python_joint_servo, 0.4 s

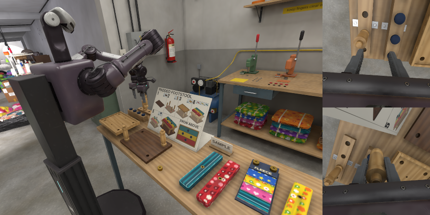R joints 120 22 -122 103 -65 22 60, 476 -90 186, 1 0 -100, -95 -30 -1, 30. L joints 111 8 -126 73 -64 30 51, 573 69 161, -1 0 -100, -97 23 1, 50. Torso joints 778. Base. Camera -317 -805 589, 74 54 -41, 55 -83 -10
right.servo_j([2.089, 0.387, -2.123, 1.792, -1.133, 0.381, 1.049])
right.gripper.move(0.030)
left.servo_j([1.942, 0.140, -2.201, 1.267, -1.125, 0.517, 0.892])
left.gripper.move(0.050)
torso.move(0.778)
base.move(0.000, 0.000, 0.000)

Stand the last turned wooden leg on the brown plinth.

right.servo_j([2.194, 0.670, -2.224, 2.085, -1.134, 0.303, 0.479])
right.gripper.move(0.017)
left.servo_j([1.885, -0.004, -2.261, 1.003, -1.128, 0.621, 0.805])
torso.move(0.777)
